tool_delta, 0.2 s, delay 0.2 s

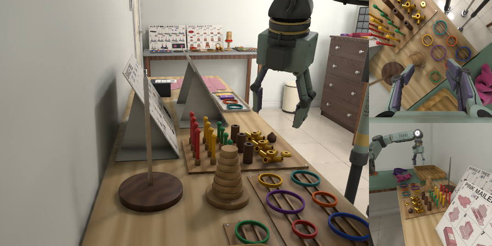R 179 170 547, 6 97 24, 79 10 -60, 73. Base. Camera 399, 0 34 94, 100 0 0

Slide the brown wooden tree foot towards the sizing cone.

R456438538514520474455
